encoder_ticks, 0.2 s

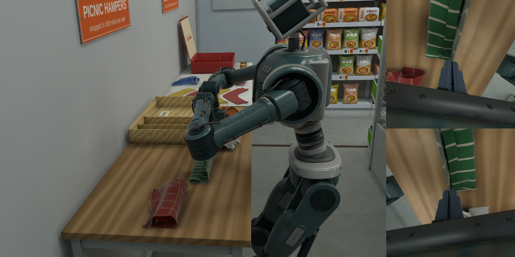R joints 69 38 -81 126 75 -96 -3, 328 -106 102, -2 1 -100, 100 -1 -2, 2. L joints 68 29 -81 121 73 -98 -1, 333 65 102, 0 -1 -100, -100 1 0, 2. Torso joints 418. Base. Camera 175 1444 706, 14 -93 -34, -99 -13 -4
2830,2480,1129,3481,2900,956,2009,2,2825,2381,1131,3429,2880,933,2035,2,418,0,0,2048

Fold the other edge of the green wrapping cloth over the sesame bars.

2833,2474,1132,3435,2899,964,1969,1,2830,2375,1131,3384,2876,939,1997,2,418,0,0,2048
